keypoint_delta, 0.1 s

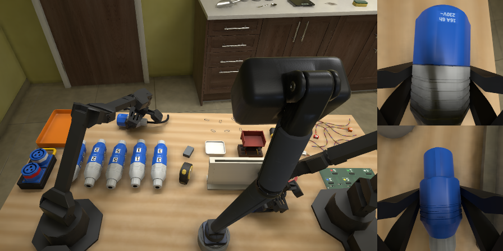R 246 811 446, -47 88 -9, -17 2 99, 52. L -258 824 857, -45 89 7, 13 -1 99, 53. Camera 836, 1 70 72, 100 -2 0

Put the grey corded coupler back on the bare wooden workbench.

R500500500498500510501500490 L500500500499500490501500510
